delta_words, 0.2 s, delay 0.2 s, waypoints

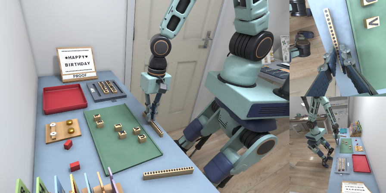R 60 390 545, 0 100 0, -88 0 -47, 9. Base. Camera 427, 4 48 87, 100 -9 0

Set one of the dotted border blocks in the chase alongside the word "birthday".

R up 9 tipaway 0 close 9 B500499500
